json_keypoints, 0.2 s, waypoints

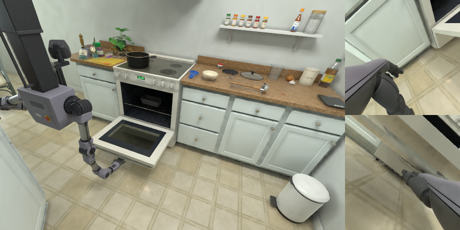R 205 -269 108, 43 0 -90, 90 0 43, 30, tips 55 104 75, 30 143 97, 5 153 102, -20 145 98, -44 122 86. L 364 463 438, 0 0 -100, -100 0 0, 96, tips 15 12 123, 26 -105 124, 5 -106 125, -16 -106 122, -40 -102 103. Base. Camera -603 -1080 1472, 79 27 -55, 36 -93 7
{"right": {"points": [152.7, -268.9, 216.1, 182.4, -268.9, 97.2, 227.2, -269.0, 118.8], "thumb": [55.4, 103.6, 74.5], "index": [30.3, 143.4, 96.8], "middle": [5.0, 153.4, 102.1], "ring": [-20.1, 144.7, 97.5], "little": [-44.2, 121.8, 85.6]}, "left": {"points": [363.6, 462.5, 558.0, 305.7, 462.6, 437.9, 421.7, 462.5, 438.1], "thumb": [15.0, 12.0, 123.1], "index": [25.9, -105.4, 124.4], "middle": [5.0, -106.2, 125.3], "ring": [-16.1, -106.3, 121.7], "little": [-39.7, -102.0, 103.2]}, "base": [0.0, 0.0, 0.000]}

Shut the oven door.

{"right": {"points": [167.6, -269.3, 227.5, 196.3, -269.3, 108.3, 241.4, -269.3, 129.6], "index": [29.9, 142.9, 97.4], "middle": [5.0, 153.5, 102.0], "ring": [-20.1, 144.8, 97.4], "little": [-44.3, 121.8, 85.5]}, "left": {"points": [361.6, 462.6, 557.6, 303.6, 462.6, 437.6, 419.6, 462.5, 437.6]}, "base": [-0.1, 0.0, 0.000]}
